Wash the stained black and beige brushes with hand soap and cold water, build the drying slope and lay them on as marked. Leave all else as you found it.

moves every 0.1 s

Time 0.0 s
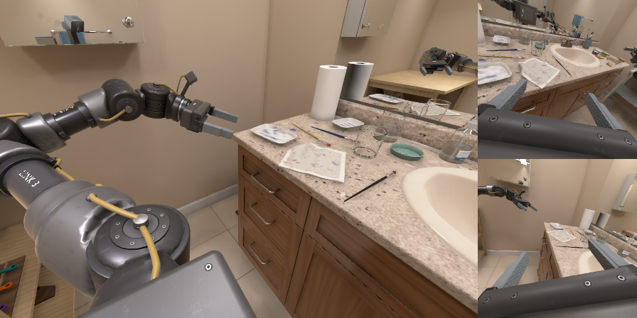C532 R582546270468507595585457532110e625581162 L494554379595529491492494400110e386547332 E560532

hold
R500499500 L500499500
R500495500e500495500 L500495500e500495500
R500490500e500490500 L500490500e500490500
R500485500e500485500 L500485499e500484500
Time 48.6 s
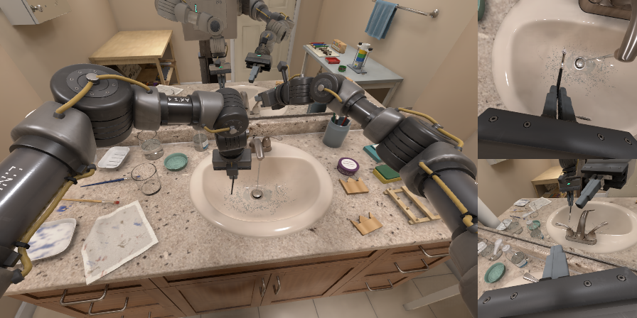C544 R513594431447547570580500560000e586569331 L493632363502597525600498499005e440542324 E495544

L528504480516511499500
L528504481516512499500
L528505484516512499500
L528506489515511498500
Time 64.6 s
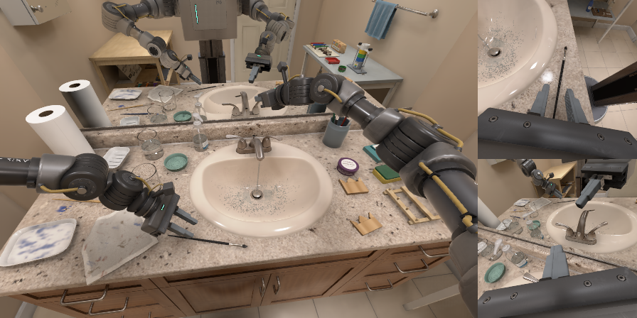C544 R513595431447547570580500560000e586569331 L461638321569572491487500401030e369553301 E495544

L445498517
L446498517500499500500
L445498518500499500500
L446499517e482501480
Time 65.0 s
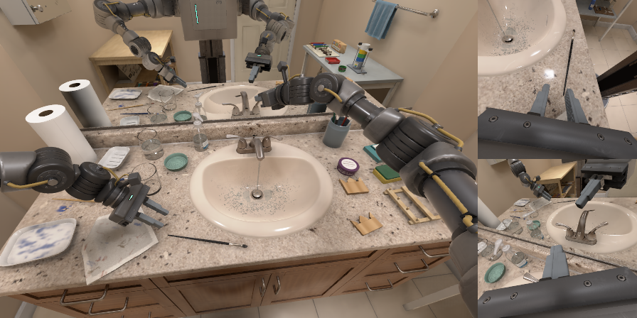C544 R513594431447547570580500560000e586569331 L439637328569572492489500401030e359551291 E495544

L445499517500499500500
L445499517
L445498518500499500500
L445498517
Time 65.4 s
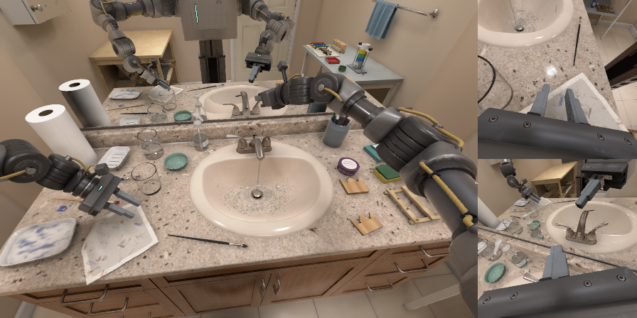C544 R513594431447547570580500560000e586569331 L416636335570571493490500401030e355551285 E495544

L445499517499499500500
L446498517500499500500
L446498518500499500500
L446499517
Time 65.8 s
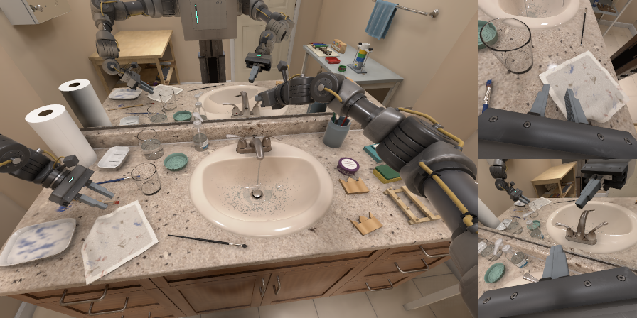C544 R513594431447547570580500560000e586569331 L393635342571570494491500400030e356549286 E495544

L446499518500499500500
L446500518
L445500518500499501500
L453499515500499501500
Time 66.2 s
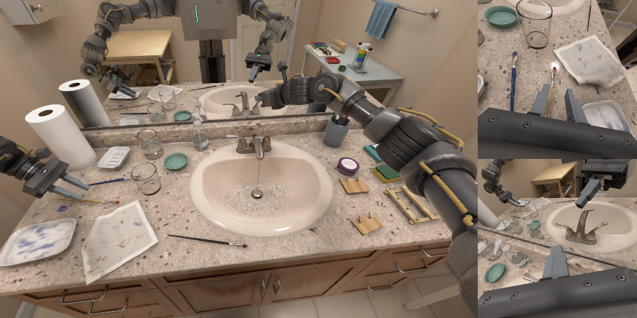C544 R513594431447547570580500560000e586569331 L371635349571570495493500400030e363554295 E495544

L464499512e517534513
L478500507e511528507
hold
L499501500
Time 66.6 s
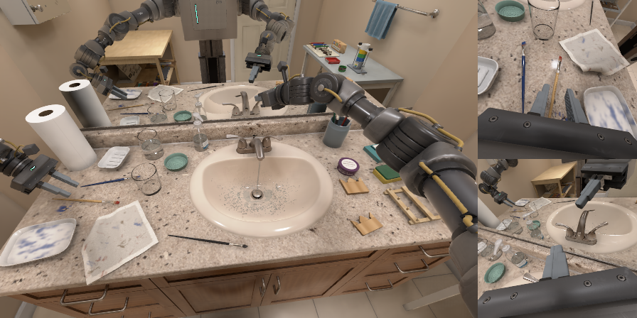C544 R513594431447547570580500560000e586569331 L363635351571571495493500400030e368564299 E495544

hold
hold
hold
hold
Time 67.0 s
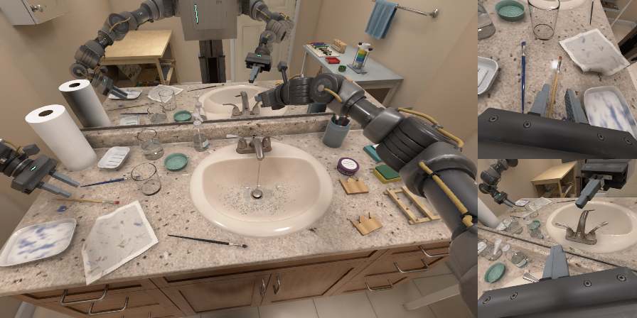C544 R513594431447547570580500560000e586569331 L363635351571571495493500400030e368564299 E495544

hold
hold
hold
hold
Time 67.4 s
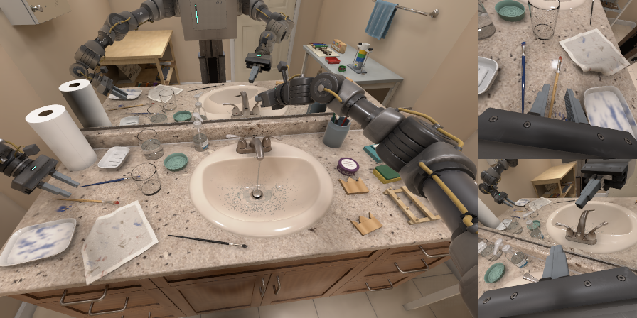C544 R513594431447547570580500560000e586569331 L363635351571571495493500400030e368564299 E495544

L501501500
L502506500
L505512500e499506498
L508520500e500510498
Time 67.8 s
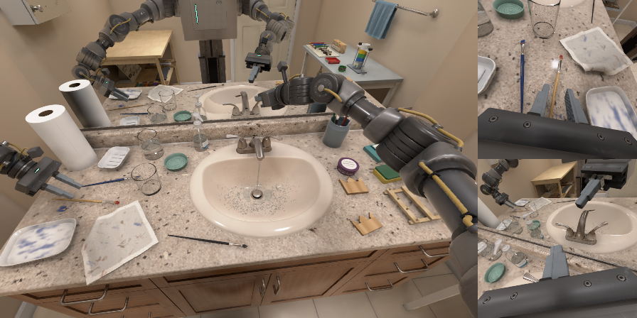C544 R513594431447547570580500560000e586569331 L364638351571571495493500400030e368566299 E495544

L509524499500499500500
L507523500
L505519500
L504514500
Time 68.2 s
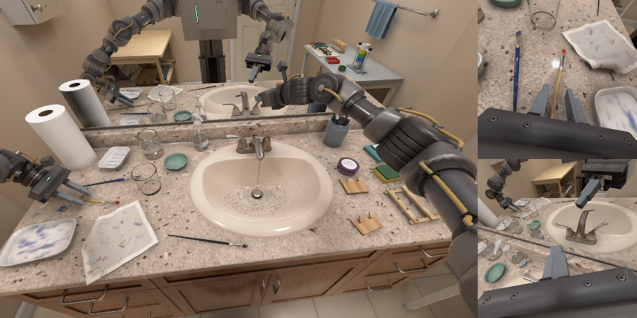C544 R513594431447547570580500560000e586569331 L367646351571571496494500400030e369572298 E495544

L503510500
hold
hold
hold
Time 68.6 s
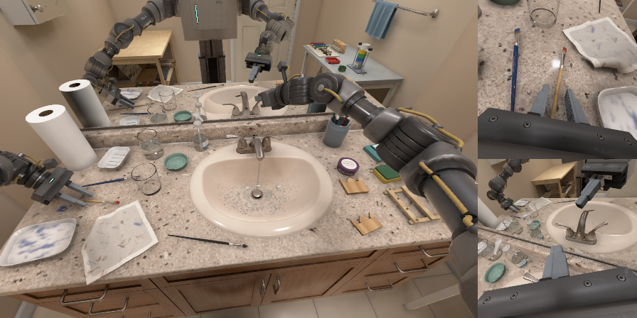C544 R513594431447547571580500560000e586569331 L367648351571571496494500400030e370574299 E495544

hold
hold
hold
hold
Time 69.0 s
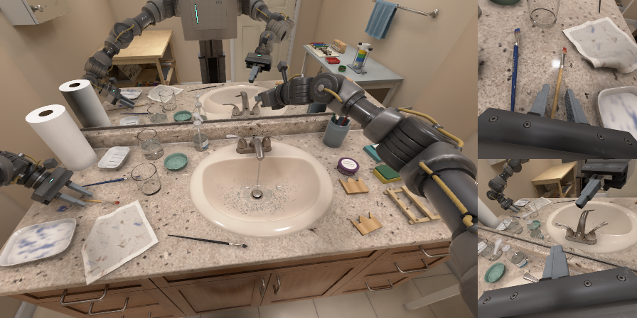C544 R513594431447547570580500560000e586569331 L367648351571571496494500400030e370574299 E495544

hold
hold
hold
hold
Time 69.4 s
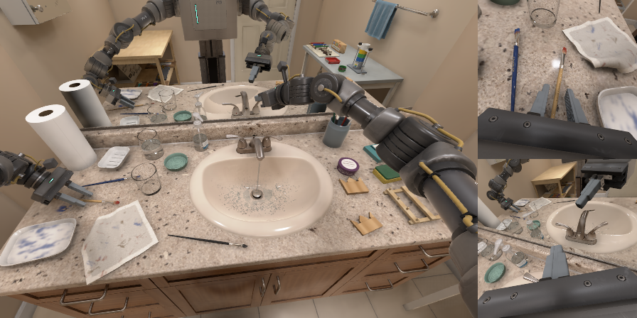C544 R513594431447547570580500560000e586569331 L367648351571571496494500400030e370574299 E495544

hold
hold
hold
L500501500500500500470
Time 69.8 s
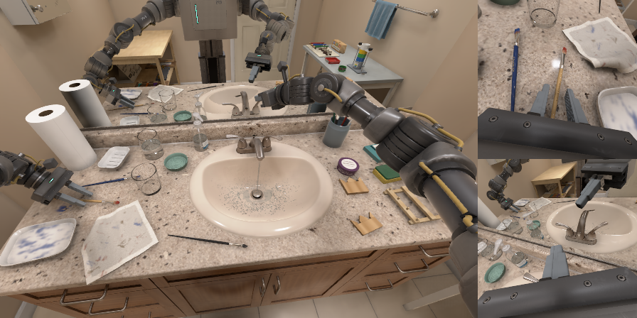C544 R513594431447547570580500560000e586569331 L367648351571571496494500400030e370574299 E495544

hold
hold
hold
hold
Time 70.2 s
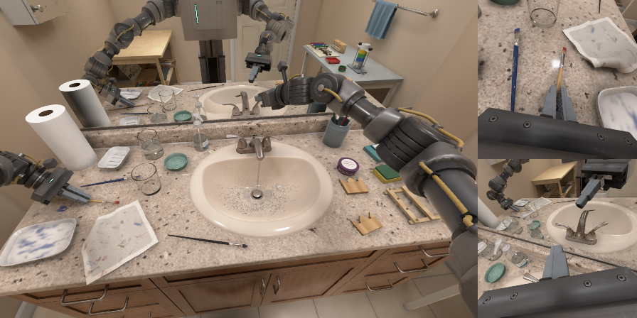C544 R513594431447547570580500560000e586569331 L367648351571571496494500400006e370575299 E495544

hold
hold
hold
hold
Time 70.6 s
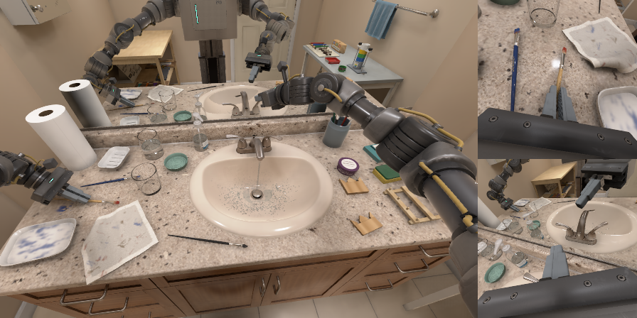C544 R513594431447547570580500560000e586569331 L367648351571571496494500400006e370575299 E495544

hold
L501500500
L501493500
L501484500
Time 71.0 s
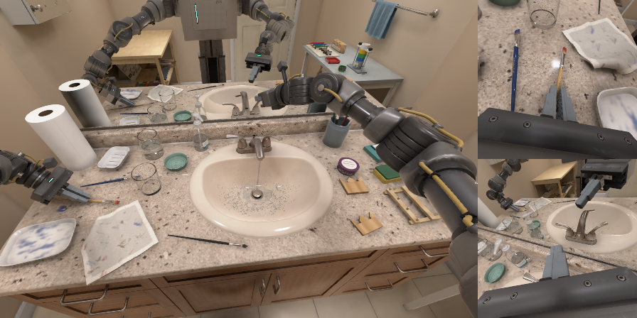C544 R513594431447547570580500560000e586569331 L368647351571571496494500400006e369573298 E495544

L504471499500499500500
L510464496
L522463492500497501500
L534467489499496502500
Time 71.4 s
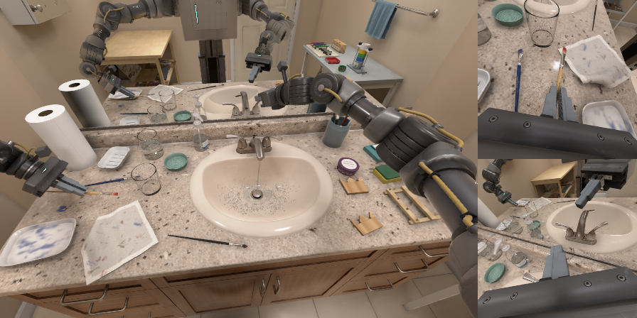C544 R513594431447547570580500560000e586569331 L374633349570571498498500400006e362554294 E495544

L543470487499495502500
L547473487499495502500e479476471
L550475489499494502500e481493472
L550477490499495502500e484497477
